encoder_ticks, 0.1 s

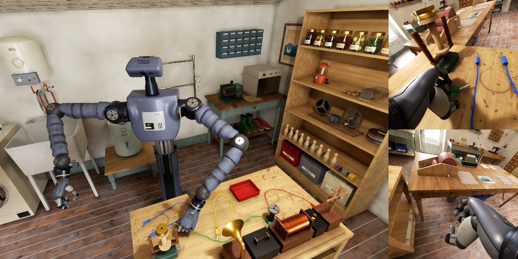R joints 3 97 -39 117 40 -18 83, 441 -401 1002, 10 35 -93, 97 -26 0, 14, tips 17 26 106, 18 67 108, 6 44 74, -10 40 66, -21 39 60. L joints 61 48 -104 93 50 -16 52, 499 141 864, -14 -33 -93, -92 39 0, 1, tips 18 -34 106, 19 -57 108, 7 -44 66, -10 -40 58, -22 -40 53. Torso joints 832. Base. Camera 1118 235 1798, -86 -1 -50, 2 100 -4
2080,3148,1607,3376,2499,1840,2994,14,17,26,106,18,67,108,6,44,74,-10,40,66,-21,39,60,2746,2598,864,3112,2612,1863,2644,1,18,-34,106,19,-57,108,7,-44,66,-10,-40,58,-22,-40,53,832,0,0,2048

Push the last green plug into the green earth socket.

2080,3147,1608,3376,2500,1838,2993,14,17,26,106,18,68,107,6,44,74,-10,41,67,-21,39,60,2703,2661,962,3188,2534,1779,2739,0,19,-39,103,20,-51,104,7,-44,63,-10,-41,57,-22,-41,51,832,0,0,2048
